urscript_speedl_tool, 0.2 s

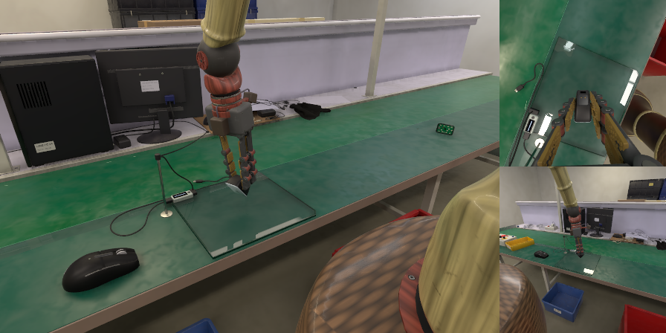R -27 351 667, 12 99 8, 83 -6 -55, 33. Camera 1181, -1 44 90, 100 1 0

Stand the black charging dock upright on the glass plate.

speedl(in_tool([-0.023, -0.003, -0.002, -0.07, 0.74, 0.02]), a=5)
rq_move(207)
